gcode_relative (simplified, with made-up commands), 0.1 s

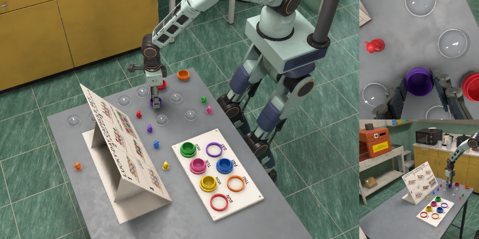R 549 -23 836, -1 1 -100, -26 -97 0, 46. Base. Camera 955 1077 2160, -26 -57 -78, -90 43 0

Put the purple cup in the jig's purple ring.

G91 G1 X0.0 Y1.1 Z12.5 A0.0 B0.0 C0.0 S39.8
